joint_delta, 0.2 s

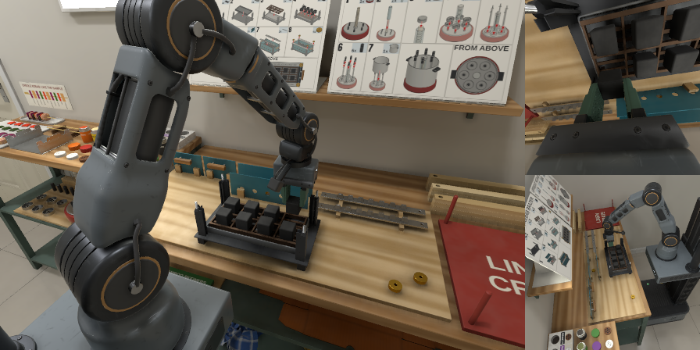R joints 21 22 112 0 46 158, 450 -151 138, 0 0 -100, -1 100 0, 33. Torso joints 534. Base. Camera -120 -298 560, 79 32 -52, 36 -93 -3

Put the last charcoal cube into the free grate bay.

R500516508500475501490 B500500500
